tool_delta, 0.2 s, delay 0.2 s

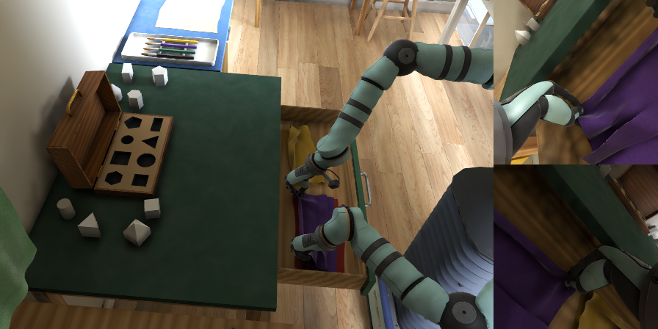R 197 990 735, 14 99 -1, -99 14 6, 0, tips 14 30 105, 18 42 106, 3 38 105. L 199 989 529, 13 99 -1, 99 -13 -6, 0, tips 16 -42 100, 17 -51 104, 5 -26 98. Base. Camera 1728, 4 76 65, 100 -5 0

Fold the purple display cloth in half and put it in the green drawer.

R500507499499500500500t506542472i495470480m502486490 L500493499501500500500t503475481i500525487m500501499 B500500500
